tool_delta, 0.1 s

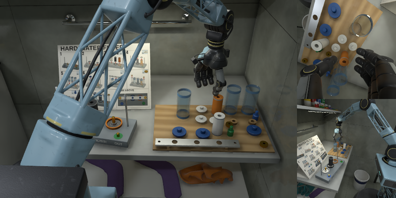R 238 621 957, -1 100 0, -37 0 93, 54, tips 0 -40 176, 30 37 178, 0 38 178, -30 37 178. Base. Camera 780, -2 58 82, 100 3 0

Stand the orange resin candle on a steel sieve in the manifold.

R465492519499499501501t500500500i500500500m500500500r500500500 B500500500
